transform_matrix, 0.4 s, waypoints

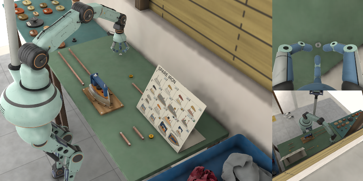R 602 224 29, 0 0 -100, 100 2 0, 32, tips 0 -24 132, 21 12 133, -21 12 133. Base. Camera -293 -1497 1246, 40 67 -63, 86 -51 0
matrix: -0.019 1.000 -0.002 0.602 1.000 0.019 -0.002 0.224 -0.002 -0.002 -1.000 0.029; gripper: 0.032; thumb: 0.000 -0.024 0.132; index: 0.021 0.012 0.133; middle: -0.021 0.012 0.133
base: 0.000 0.000 0.000

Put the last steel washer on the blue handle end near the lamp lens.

matrix: -0.019 1.000 -0.001 0.602 1.000 0.019 -0.002 0.226 -0.002 -0.001 -1.000 -0.002
